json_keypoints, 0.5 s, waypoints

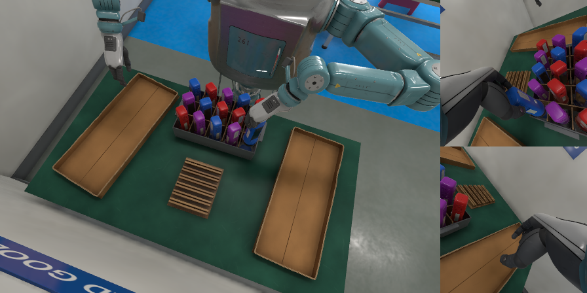R 402 -370 1030, 0 -1 -100, 97 26 0, 30, tips 16 16 124, 15 78 125, 7 44 74. L 415 94 1033, -9 2 -100, -73 68 8, 22, tips 15 -21 124, 15 -72 125, 7 -45 63. Base. Camera 777 69 1642, -37 -9 -93, -34 94 5
{"right": {"points": [402.0, -369.0, 1150.3, 378.5, -376.1, 1030.2, 426.3, -363.2, 1030.3], "thumb": [15.6, 16.1, 123.9], "index": [14.9, 77.6, 125.2], "middle": [6.6, 43.8, 73.9]}, "left": {"points": [425.9, 91.6, 1152.0, 399.2, 108.1, 1034.3, 429.9, 79.3, 1030.8], "thumb": [14.9, -21.4, 124.2], "index": [15.1, -72.2, 124.9], "middle": [6.6, -45.1, 63.0]}, "base": [0.0, 0.0, 0.000]}

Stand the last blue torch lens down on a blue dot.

{"right": {"points": [402.5, -369.5, 1149.7, 379.4, -376.7, 1029.6, 426.8, -363.5, 1029.8], "thumb": [15.7, 16.0, 123.9], "index": [14.8, 77.8, 125.3], "middle": [6.6, 43.8, 74.1]}, "left": {"points": [426.0, 91.6, 1112.0, 404.8, 102.9, 993.6, 424.4, 84.5, 991.5], "thumb": [15.6, -36.2, 121.3], "index": [16.5, -57.9, 121.8], "middle": [6.6, -44.3, 63.0]}, "base": [-0.6, 0.0, 0.000]}
